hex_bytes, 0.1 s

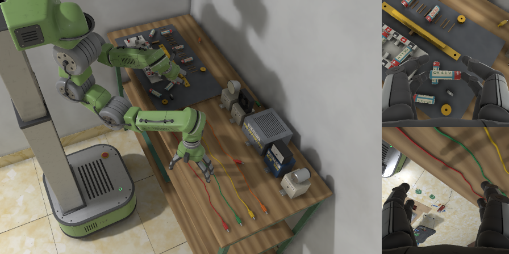R 71 1114 681, 6 99 -10, 92 -9 -38, 126, tips 18 -74 147, 18 74 147, -18 74 147, -18 -74 147. L 0 1106 1165, 29 80 52, 88 -1 -48, 57, tips 18 37 147, 18 -36 146, -18 -39 147, -18 39 147. Base. Camera 1206, 5 78 62, 100 -6 0

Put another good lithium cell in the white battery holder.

80080080080080080000080080080080080080080080080080080080088D71186188080875089F800800800800800800800800800800800800800800800
